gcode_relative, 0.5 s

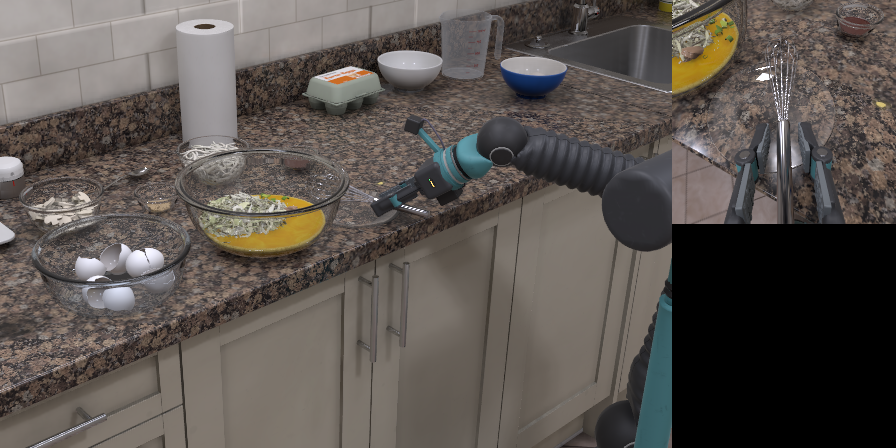R 422 280 937, 72 36 -59, 45 -89 0, 30. Camera -651 1357 1633, 67 -60 -44, -67 -75 1

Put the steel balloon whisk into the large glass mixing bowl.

G91 G1 X0.0 Y0.0 Z-0.5 A0.0 B0.0 C0.0 S0.0
